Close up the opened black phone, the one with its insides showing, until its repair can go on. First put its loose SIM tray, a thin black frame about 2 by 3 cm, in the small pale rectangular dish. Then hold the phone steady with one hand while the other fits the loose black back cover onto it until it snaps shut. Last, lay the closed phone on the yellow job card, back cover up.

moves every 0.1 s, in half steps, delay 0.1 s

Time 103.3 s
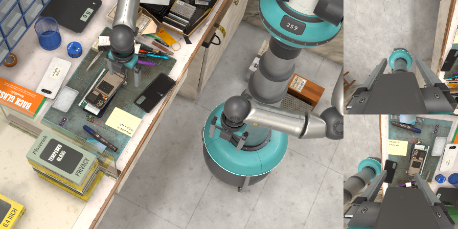C565 R477880456500600499411500546080e495798518 L556882404501600500411501546080e622826397

hold
R500504500 L500504500
R500516500e500516500 L500516500e500516500
R500530500e500530500 L500530500e500532500
R500542500e500542500 L500542500e500540500
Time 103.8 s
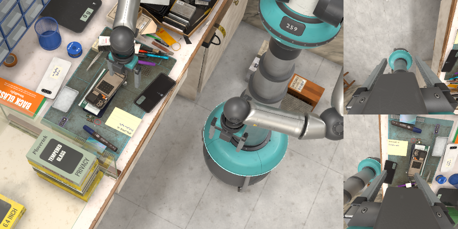C565 R477884456500600499411500547080e495801518 L556886404501600500411501546080e622830397

R500550500e502548500 L500550500e500544502
R500550500e502548500 L500550500e500544502
R500542500e500542500 L500542500e500542500
R500540500e500540500 L500540500e500542500
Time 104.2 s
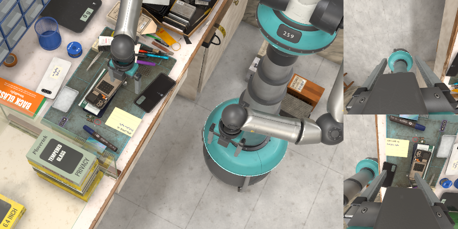C565 R477895456500600499411500547080e495812518 L556896404501600500411501546080e622839397

R500538500e500540500 L500538500e500540500
R500540500e500540500 L500540500e500540500
R500540500e500540500 L500540500e500540500
R500538500e500538500 L500538500e500540500
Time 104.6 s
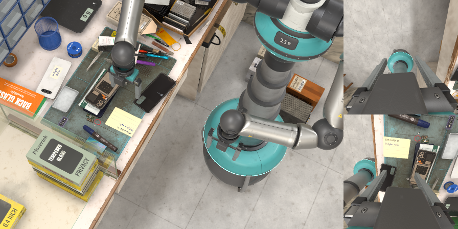C565 R477904456500600499411500547080e495821518 L556905404501600500411501546080e622848397

R500538500e500538500 L500536500e500538500
R500532500e498532500 L500532502e500536498
R500518500e496520501 L500520502e499528496
L500506500
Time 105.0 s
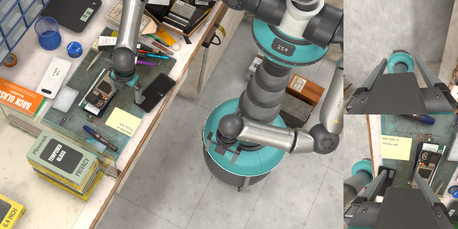C565 R477910456500600499411500547080e495827518 L556912404501600500411501546080e622856397

hold
hold
hold
hold
R485500509500506500500
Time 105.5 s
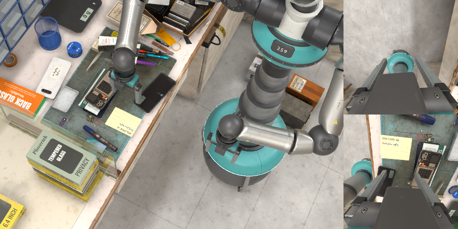C565 R477910456500600499411500547080e495827518 L556912404501600500411501546080e622856397

R471500520500516500500
R457500531498524502500
R448500537498528502500
R443498540498530502500
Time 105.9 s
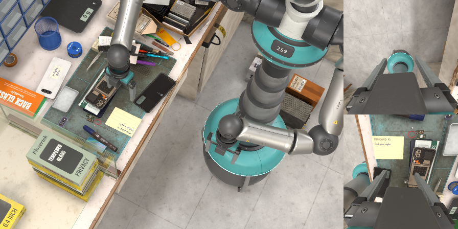C565 R470910462499600499419500558080e494822520 L556912404501600500411501546080e622856397

R444498538498530500500
R456500533498524500500
R468500525498516502500
R482500514500508502500
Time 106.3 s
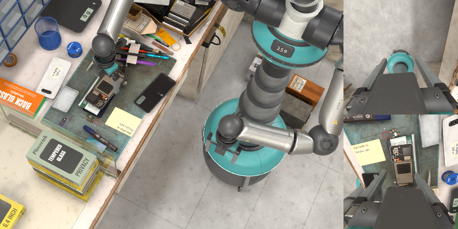C565 R459910469498600497432501573080e493817520 L556912404501600500411501546080e622856397

hold
hold
R500500500500500500500
hold
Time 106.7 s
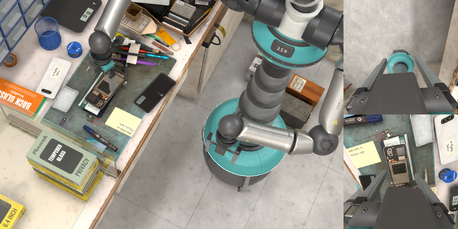C565 R458910470497600498434500575080e493818520 L556912404501600500411501546080e622856397

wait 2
R500504500500500500460
R500510502500500500460
R501514504500498500460
R501516506500498500460
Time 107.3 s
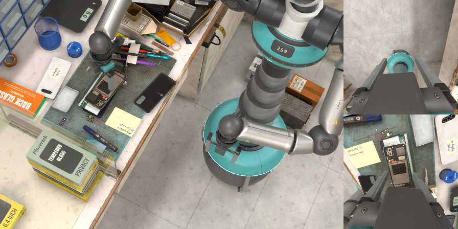C565 R458911471497600498433500574059e494819520 L556912404501600500411501546080e622856397

R503520505500498500465
R501520506
R499518504
R501520504500498500500
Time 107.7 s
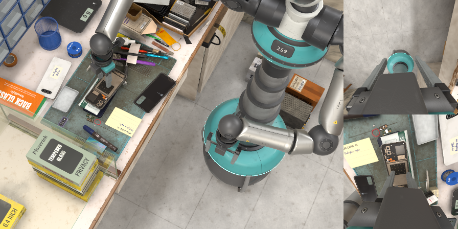C565 R458916472497600498432500574024e494822521 L556912404501600500411501546080e622856397

R503522504
R500522502
R498518500
R500514500
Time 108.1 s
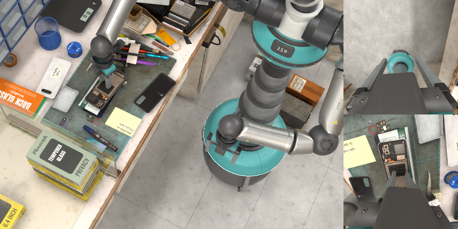C565 R458920473498600497432500573024e495826521 L556912404501600500411501546080e622856397

hold
hold
R500506502500500500488
hold
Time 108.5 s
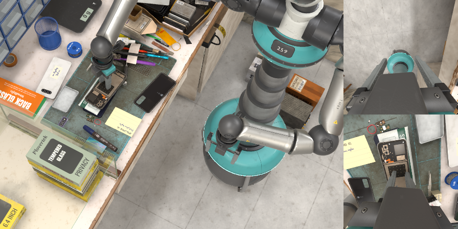C565 R458921472497600497432500573024e495827520 L556912404501600500411501546080e622856397

hold
hold
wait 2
R502494500
R500482498500502500500
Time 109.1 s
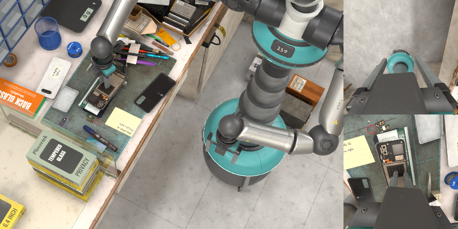C565 R458920472497600497432500573015e495827520 L556912404501600500411501546080e622856397

R489472494500510502500
R480474492499518504500
R467484488497526507500
R462494485497532507500
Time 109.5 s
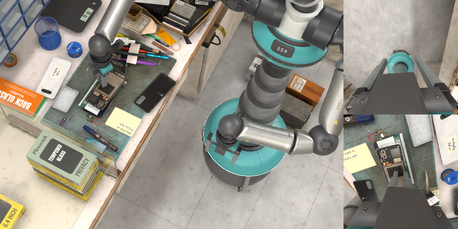C565 R453915471494600497442499581015e495825520 L556912404501600500411501546080e622856397

R460500482498534509500
R458500482498536511500
R460500482498536509500
R458500484498536509500
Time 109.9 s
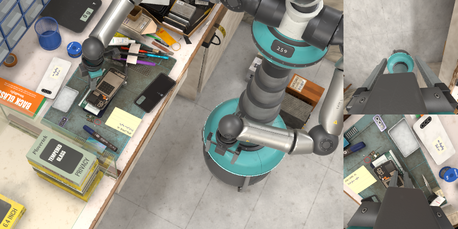C565 R445915467487599498466498594015e495833515 L556912404501600500411501546080e622856397

R458500484500536508500
R458500484500534508500
R458502482498534511500
R458502482498536511500
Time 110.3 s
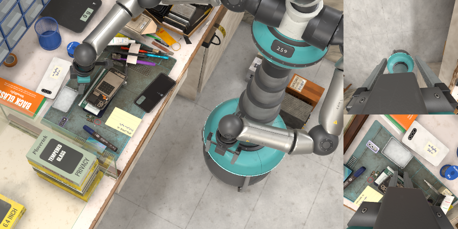C565 R436915464482598501489497599015e495838509 L556912404501600500411501546080e622856397

R454504483498536511500
R452508483498532509500
R460508484498526509500
R471508485499520506500
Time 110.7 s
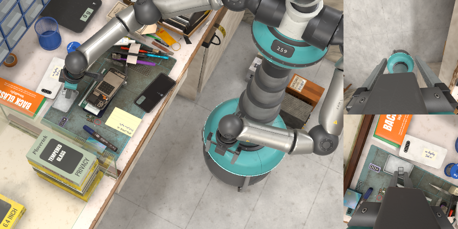C565 R426917459476597505517500598015e495842493 L556912404501600500411501546080e622856397

R482504493501512504500 L500500500
hold
hold
hold
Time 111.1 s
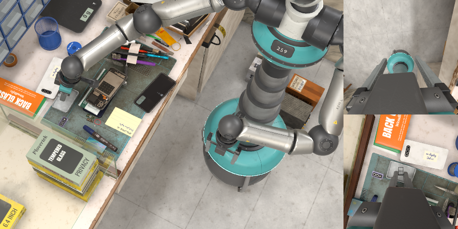C565 R423917459475597506523500597015e495842488 L556912404501600500411501546080e622856397

hold
hold
R500500500
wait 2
R504510499501500504500
R508520498502500508500
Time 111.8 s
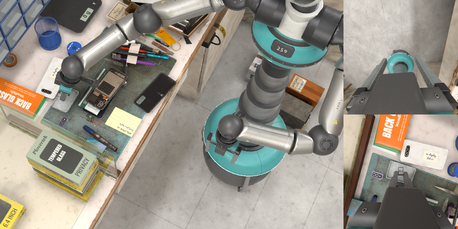C565 R423917459475597506523500597015e495842488 L556912404501600500411501546080e622856397

R508526500502500508500
R506528501502502508500
R504524499
R502516500
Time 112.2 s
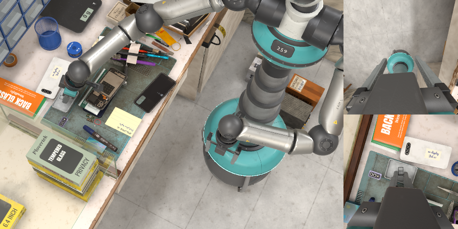C565 R425922458469595508523500597015e497845491 L556912404501600500411501546080e622856397

hold
R500502500500500500509
hold
hold
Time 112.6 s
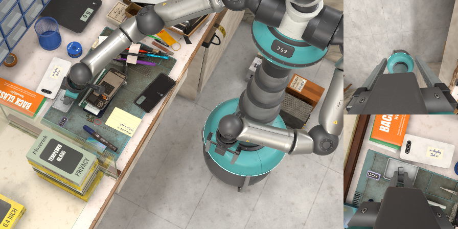C565 R425924459469595508524500597022e497846490 L556912404501600500411501546080e622856397

hold
hold
hold
R502486500 L494494501499506506500
R504468499500498500540 L486486503496512513500
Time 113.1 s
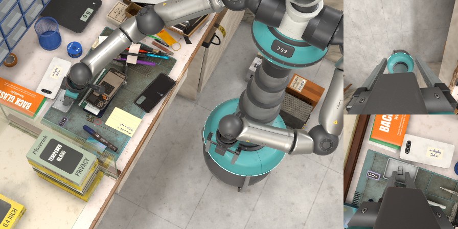C565 R425924458469595508524500597024e497846490 L556912404500600500412500547080e622856397

R515456503500492498540 L481480506493518518500
R534456507501486496540 L479476508492522522500
R557462509503476493540 L475474509493524524500
R575472509504470489538 L475474509493524524500
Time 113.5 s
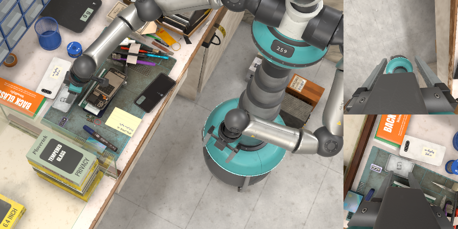C565 R433914460470595505512498599051e496841505 L551906406483598496422489561080e626856395

R586476511504466487500 L473472509493524526500
R588478513502464487500e492430563 L473472509493524526500
R588478513502464487500 L475470509493524526500
R588480513504464487500 L476472511493524526500
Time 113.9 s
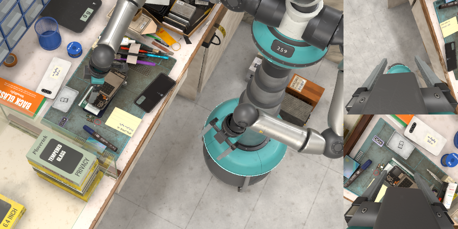C565 R452909462477597501485496599080e494826518 L545900408463593495438479576080e631855394

R588488513504464487500 L476472511493524524500
R588498513504464487500 L476470511491524524500
R588508513504466487500 L474470511491524526500
R588516513504466487500 L476472511493526526500
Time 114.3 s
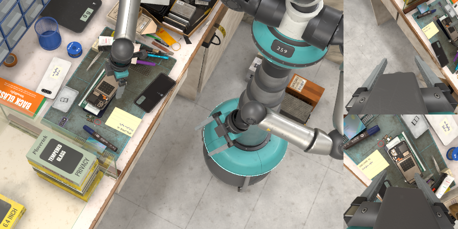C565 R469908465485599499462495592080e493812520 L540894410447585498455475586080e635855393

R589522515504464487500 L476470511493526526500
R587524515504464487500 L476468511493524526500
R584522514504466489500 L476470513493524524500
R582522512502466489500 L478470511493524524500
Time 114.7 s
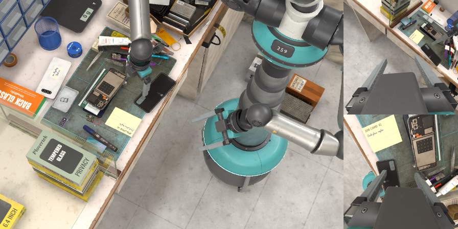C565 R488912468494600499438497578080e492807519 L534888413432573505478473594080e639854393

R569518511502472489500 L478468511493524526500
R553512510503480493500 L478468513493524526500
R527506505501488496500 L478470515493524524500
L478470515493524524500
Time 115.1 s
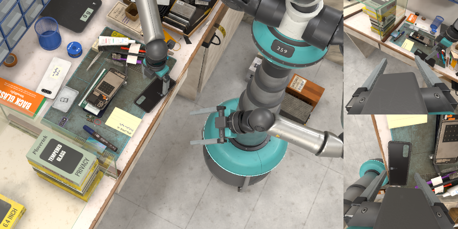C565 R503916470500600500424500565080e493812520 L529880416420558516504478597080e642852391

L478470515493526526500
L478470515493526526500
L480470514493524526500e492468479
L480470514493524526500e487464478
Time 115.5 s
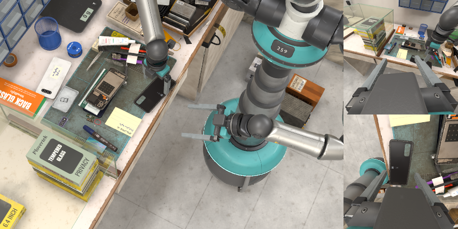C565 R502916470500600500424500565080e493812520 L524873419415543530526486595080e641847388

L482470514493524524500
L482470514491524524500
L485474509492518520500
L489480508495514515500
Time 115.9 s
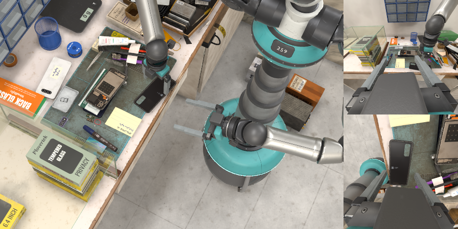C565 R502916470500600500424500565080e493812520 L521868421414532541542497591080e638842385

L495490507
hold
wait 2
L500500500
hold
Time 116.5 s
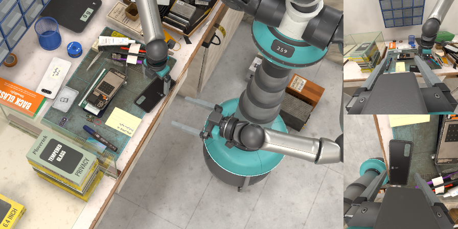C565 R502916470500600500424500565080e493812520 L520866422415528544546500589080e637845386

hold
R502512500
R502524500497500496500
R502532498495500495500
R502536498497498495500
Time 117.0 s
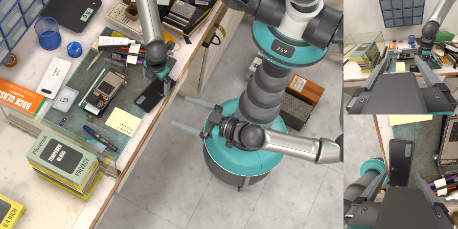C565 R503920470503600498424503565080e494816522 L520866422415528544546500589080e637845387

R502532500497498496500
R502526500497500496500
R502518500
R500510498
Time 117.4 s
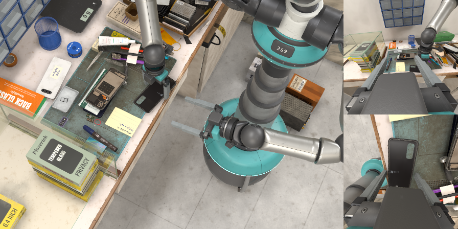C565 R503926470505600497424506564080e495822523 L520866422415528544546500589080e637845386

R500506498
R500506498500500500490
hold
hold
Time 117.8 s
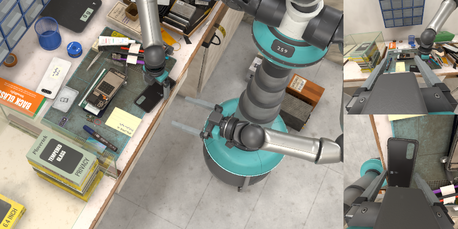C565 R502926470504600498424504564073e496823523 L520866422415528544546500589080e637845387

hold
hold
R505504495497500496497
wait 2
R505492495
R505478495495498497500
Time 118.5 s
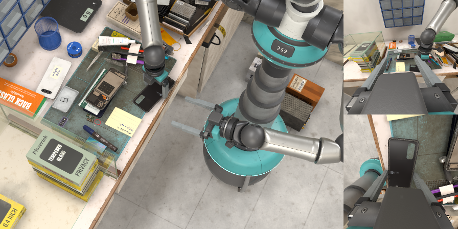C565 R502926470504600498424504565072e496823523 L520866422415528544546500589080e637845387

R499466494496494499500
R496458491493490497500
R493456483487484496500
R487460478481476496500
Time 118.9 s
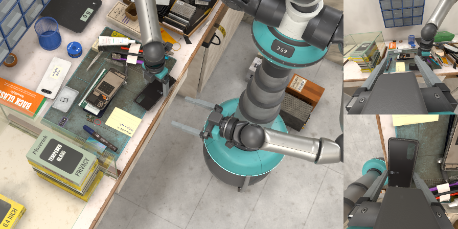C565 R502918468506600493420509560072e493810520 L520866422415528544546500589080e637845386

R487464476479472496500
R487464474479472496500
R488464472479470496500
R488464472479470496500
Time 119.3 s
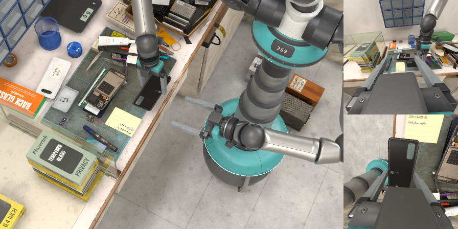C565 R500910463511597480410519539072e492797516 L520866422415528544546500589080e637845387

R487464474479470498500
R487464474477470498500
R491470475479470496500
R491476477479470496500
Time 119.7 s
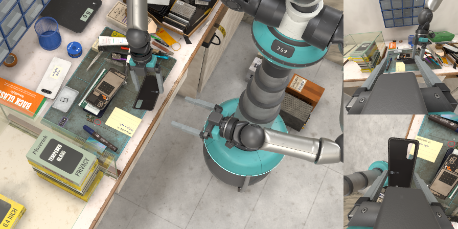C565 R496902457519593467404525515072e494795519 L520866422415528544546500589080e637845387

R493480477477468496500
R496482478477468496500
R494484481479470496500
R492484481479470496500
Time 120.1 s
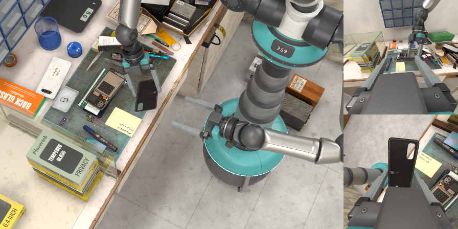C565 R495897452530586458405527488072e494800523 L520866422415528544546500589080e637845387

R492484481477470496500
R494484481477470498500
R495484483479470498500
R493482483479470496500
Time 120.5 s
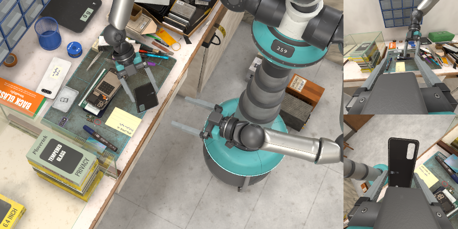C565 R494894448541578453410526465072e494804523 L520866422415528544546500589080e637845386

R493482483479470496500 L496500501
R493484483479470498500 L493502504
R493484483477470498500 L484506509
R493484483477470496500 L475508515
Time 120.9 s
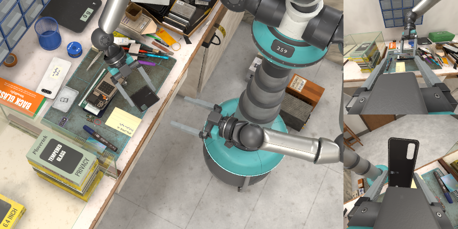C565 R492890444555568452423519439072e493815519 L518866423415528544546500589080e635845387

R493484483479470496500 L465512519
R493484485479470498500 L459514520e457504509
R493484487479472498500 L457514521e455504511
R493484485481472496500 L460512522e458506513
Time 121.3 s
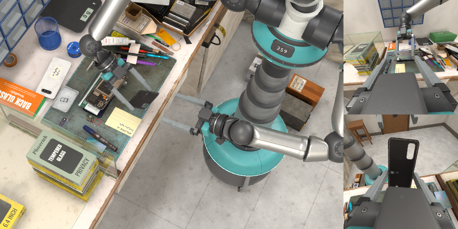C565 R490887441566560455438510422072e492823514 L512868427415528544546500589080e629846388

R495486487485476497500 L467512519e465506511
R496490491487484498500 L476508511e475502509
R497494496494492499500 L487504505e487500505
L496502503e496500501
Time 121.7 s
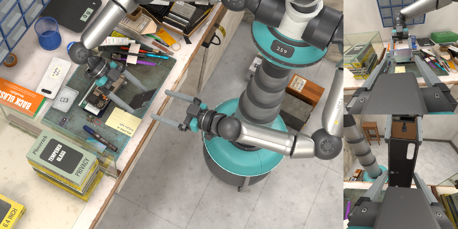C565 R489883438575553460453500412072e492830505 L504870431415528544546500589080e620847391

R500502500500500500500
hold
hold
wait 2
L491504506
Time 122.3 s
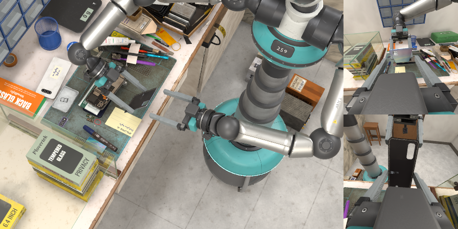C565 R489883438575553461454500411072e492831505 L504871431415528544546500589080e620847391

L482510512
L475512515
L471512516500498498500
L473512516
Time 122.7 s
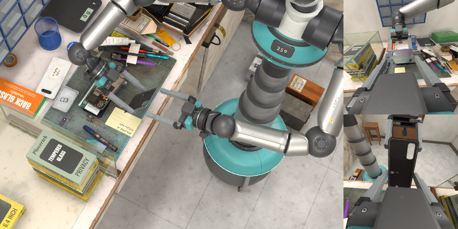C565 R489883438575553461454500411072e492831505 L500873433415528544546500589080e617849393

L478510513
L485506507
L491502504
L494502501
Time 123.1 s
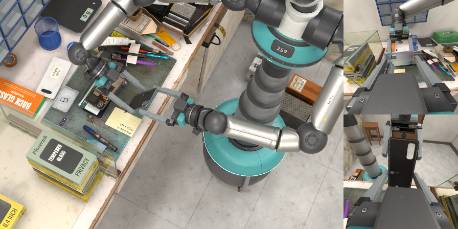C565 R489883438575553461454500411072e492831505 L495875436415529544545499589080e612849396

hold
hold
L500500500500500500490
Le499494496
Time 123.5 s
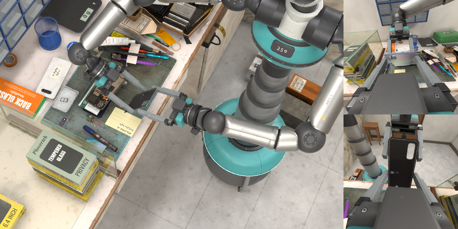C565 R489883438575553461454500411072e492831505 L494875436415529544545499589080e611849396

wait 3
L500500500500500500497
hold
hold
R500500500500500500508
